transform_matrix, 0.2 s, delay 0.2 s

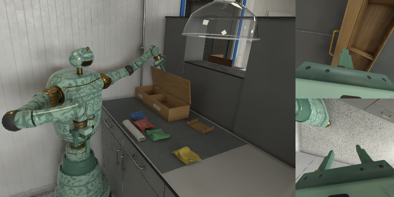R 424 -342 1040, -1 0 -100, 100 -1 -1, 68. L 373 707 1245, 36 34 -87, -39 -79 -47, 0. Base. Camera 1125 -976 1644, -44 83 -34, 87 49 5
right matrix: 0.009 1.000 -0.007 0.424 1.000 -0.009 0.003 -0.342 0.003 -0.007 -1.000 1.040; gripper: 0.068
left matrix: 0.845 -0.395 0.362 0.373 -0.514 -0.787 0.341 0.707 0.150 -0.474 -0.868 1.245; gripper: 0.000
base: 0.000 0.000 0.000

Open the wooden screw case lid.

right matrix: 0.009 1.000 -0.006 0.424 1.000 -0.009 0.003 -0.342 0.002 -0.006 -1.000 1.040
left matrix: 0.837 -0.364 0.409 0.374 -0.509 -0.794 0.334 0.711 0.203 -0.487 -0.849 1.216
